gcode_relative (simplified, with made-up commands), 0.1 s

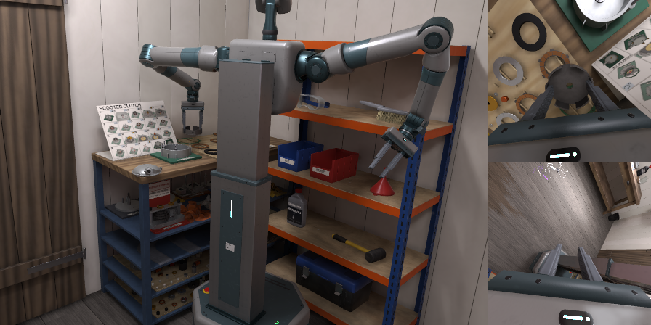R 16 -529 1028, -64 30 -71, -31 74 60, 42. L 300 646 970, 1 1 -100, -74 67 0, 82. Base. Camera -1505 -943 1470, 80 54 -28, 57 -82 4

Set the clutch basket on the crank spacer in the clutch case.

T1 G91 G1 X0.0 Y0.0 Z0.0 A0.0 B0.0 C0.0 S42.6
T2 G91 G1 X-25.5 Y-8.7 Z2.1 A0.0 B0.0 C0.0 S86.8
